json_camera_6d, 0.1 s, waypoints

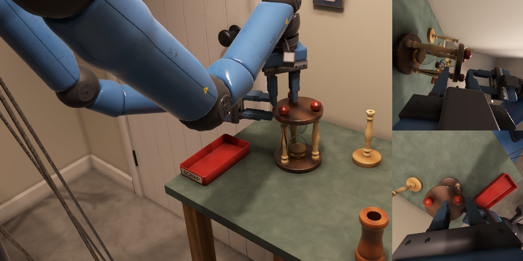R 200 -76 1072, 12 85 52, -98 19 -9, 38. L 177 -59 1151, 89 14 -43, -12 -85 -52, 40. Base. Camera 718, -12 -84 -52
{"right": {"position": [0.200, -0.076, 1.072], "rotation": [0.173, 0.500, -0.849, -0.978, 0.188, -0.089], "gripper": 0.038}, "left": {"position": [0.177, -0.059, 1.151], "rotation": [0.433, -0.513, 0.741, -0.118, -0.847, -0.518], "gripper": 0.040}, "base": [0.000, 0.000, 0.000]}

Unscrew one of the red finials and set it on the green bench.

{"right": {"position": [0.200, -0.076, 1.072], "rotation": [0.170, 0.500, -0.849, -0.979, 0.187, -0.086], "gripper": 0.038}, "left": {"position": [0.189, -0.056, 1.145], "rotation": [0.425, -0.509, 0.748, -0.110, -0.850, -0.516], "gripper": 0.034}, "base": [0.000, 0.000, 0.000]}
